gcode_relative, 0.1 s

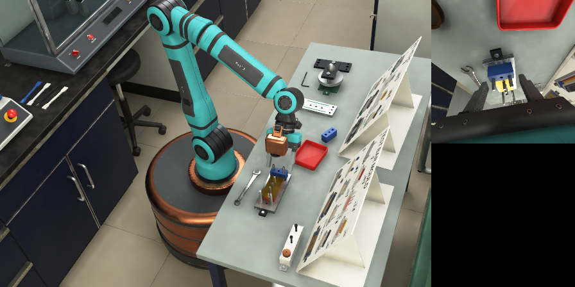R 504 -116 65, 15 -50 -85, 96 29 0, 66. Camera 1250 -1071 1370, -53 49 -69, 75 64 -13

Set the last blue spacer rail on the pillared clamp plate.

G91 G1 X2.7 Y20.1 Z9.1 A0.2 B0.1 C4.8 S70.8
